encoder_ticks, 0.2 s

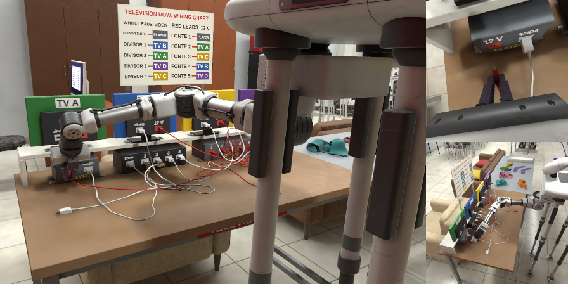R joints -8 95 -103 73 68 -75 86, 798 428 54, 50 0 -87, 1 -100 0, 12. Torso joints 634. Base. Camera -395 611 467, 82 -52 -25, -53 -85 3
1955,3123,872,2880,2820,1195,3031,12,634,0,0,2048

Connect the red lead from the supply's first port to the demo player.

1940,3108,866,2822,2816,1214,3000,0,633,0,0,2048
